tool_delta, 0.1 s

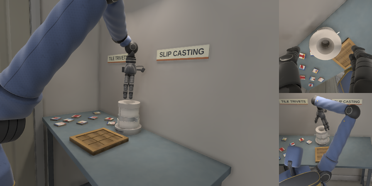R -54 117 931, 0 100 0, -3 0 -100, 152, tips 0 -92 177, 15 91 178, -15 90 179. Base. Camera 344, 1 12 99, 100 -5 0

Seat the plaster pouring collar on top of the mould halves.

R500500471500500500500t500501500i500499500m500500500 B500500500
